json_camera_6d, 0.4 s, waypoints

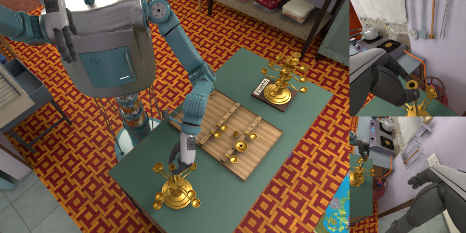R -299 -213 738, 6 54 84, 15 83 -54, 96, tips 15 -12 123, 21 106 124, 4 106 125. L -6 168 846, -46 61 64, -31 -79 53, 9, tips 16 -31 124, 15 -64 125, 7 -45 62. Base. Camera 1939, -7 -54 -84
{"right": {"position": [-0.299, -0.213, 0.738], "rotation": [0.986, -0.162, 0.029, 0.152, 0.825, -0.544], "gripper": 0.096, "thumb": [0.015, -0.012, 0.123], "index": [0.021, 0.106, 0.124], "middle": [0.004, 0.106, 0.125]}, "left": {"position": [-0.006, 0.168, 0.846], "rotation": [-0.829, -0.043, -0.557, -0.313, -0.791, 0.527], "gripper": 0.009, "thumb": [0.016, -0.031, 0.124], "index": [0.015, -0.064, 0.125], "middle": [0.007, -0.045, 0.062]}, "base": [0.000, 0.000, 0.000]}

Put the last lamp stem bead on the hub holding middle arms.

{"right": {"position": [-0.299, -0.213, 0.738], "rotation": [0.986, -0.162, 0.029, 0.152, 0.825, -0.544], "gripper": 0.096, "thumb": [0.015, -0.012, 0.123], "index": [0.021, 0.106, 0.124], "middle": [0.004, 0.106, 0.125]}, "left": {"position": [-0.001, 0.202, 0.899], "rotation": [-0.836, -0.046, -0.547, -0.311, -0.781, 0.542], "gripper": 0.000, "thumb": [0.018, -0.044, 0.120], "index": [0.017, -0.051, 0.121], "middle": [0.006, -0.045, 0.063]}, "base": [0.000, 0.000, 0.000]}
